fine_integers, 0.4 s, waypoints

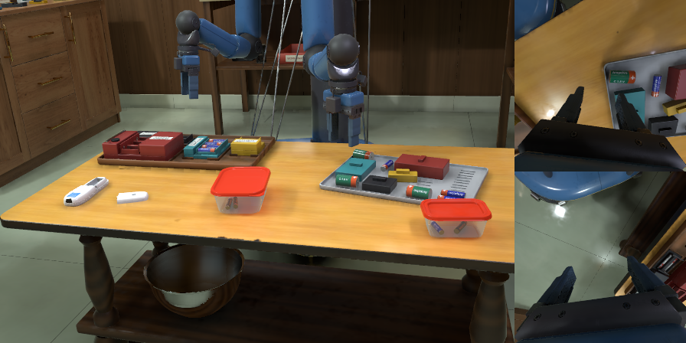R 389 -78 106, 11 5 -99, 12 99 6, 94. L 213 520 63, 0 -1 -100, -19 98 -1, 58. Base. Camera 1022 1619 505, -42 -83 -36, -88 47 -6
38935,-7814,10644,1932,30293,846,9400,21342,52005,6349,2930,-31264,119,5839,0,0,0

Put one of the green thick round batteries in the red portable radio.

39006,-7734,10617,1924,30309,804,9400,16967,55270,6149,5126,-30909,9,5839,-7,9,2
